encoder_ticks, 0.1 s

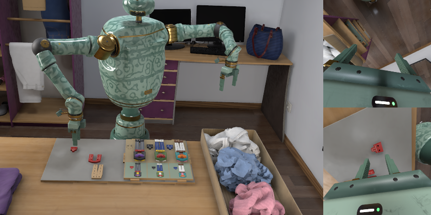R joints 54 107 -100 121 84 -50 -8, 183 -505 73, 0 0 -100, -68 74 0, 45. L joints 107 61 -108 105 123 -98 73, 456 327 239, 0 0 -100, 0 100 0, 110. Torso joints 381. Base. Camera 1563 -1374 1042, -62 65 -43, 71 71 6
2664,3267,911,3429,3002,1481,1957,45,3262,2736,824,3238,3453,937,2876,110,381,0,0,2048

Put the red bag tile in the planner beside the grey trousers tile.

2647,3246,867,3388,2958,1555,1880,45,3262,2736,824,3238,3454,936,2876,110,381,0,0,2048
